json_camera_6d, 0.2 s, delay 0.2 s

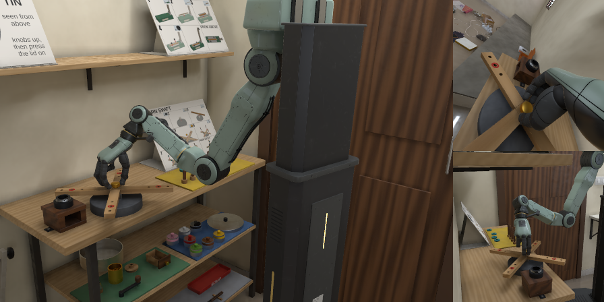R -410 116 1526, -3 95 31, -82 16 -55, 35, tips 19 27 149, 30 80 149, 7 81 149, -13 50 71. Base. Camera 1504, 2 -95 -30
{"arm": {"position": [-0.410, 0.116, 1.526], "rotation": [0.574, 0.272, -0.772, -0.819, 0.156, -0.553], "gripper": 0.035, "thumb": [0.019, 0.027, 0.149], "index": [0.030, 0.080, 0.149], "middle": [0.007, 0.081, 0.149], "ring": [-0.013, 0.050, 0.071]}, "base": [0.000, 0.000, 0.000]}

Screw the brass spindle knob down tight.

{"arm": {"position": [-0.409, 0.115, 1.526], "rotation": [0.800, 0.203, -0.564, -0.599, 0.227, -0.768], "gripper": 0.029, "thumb": [0.019, 0.028, 0.149], "index": [0.030, 0.076, 0.150], "middle": [0.008, 0.075, 0.150], "ring": [-0.013, 0.048, 0.080]}, "base": [0.000, 0.000, 0.000]}
